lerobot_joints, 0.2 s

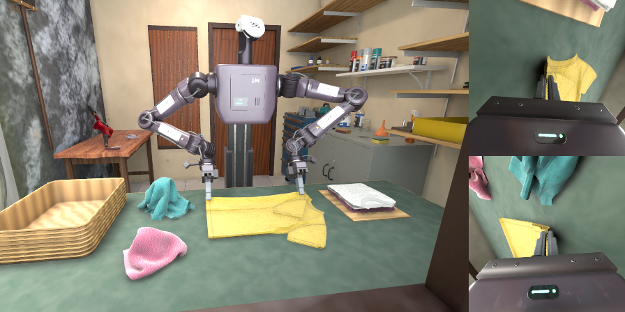R joints -22 55 -37 130 16 -57 -41, 362 -199 35, 58 0 -82, -82 0 -58, 3. L joints 71 63 -130 129 2 -61 15, 366 191 35, 57 0 -82, 82 0 57, 4. Torso joints 776. Base. Camera 1250 -227 453, -95 14 -27, 15 99 0
{"right_j1.pos": -21.6, "right_j2.pos": 55.4, "right_j3.pos": -37.4, "right_j4.pos": 129.8, "right_j5.pos": 16.2, "right_j6.pos": -56.9, "right_j7.pos": -40.7, "right_grip.pos": 3, "left_j1.pos": 71.1, "left_j2.pos": 62.5, "left_j3.pos": -130.2, "left_j4.pos": 129.5, "left_j5.pos": 2.0, "left_j6.pos": -61.2, "left_j7.pos": 15.3, "left_grip.pos": 3, "t1.pos": 775.6, "forward.pos": 0.0, "left.pos": 0.0, "turn_left.pos": 0.0}

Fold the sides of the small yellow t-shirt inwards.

{"right_j1.pos": -22.0, "right_j2.pos": 55.9, "right_j3.pos": -40.7, "right_j4.pos": 129.5, "right_j5.pos": 21.7, "right_j6.pos": -55.7, "right_j7.pos": -43.7, "right_grip.pos": 0, "left_j1.pos": 68.9, "left_j2.pos": 62.0, "left_j3.pos": -133.0, "left_j4.pos": 129.2, "left_j5.pos": 11.5, "left_j6.pos": -61.6, "left_j7.pos": 8.3, "left_grip.pos": 1, "t1.pos": 775.6, "forward.pos": 0.1, "left.pos": -0.1, "turn_left.pos": 0.0}
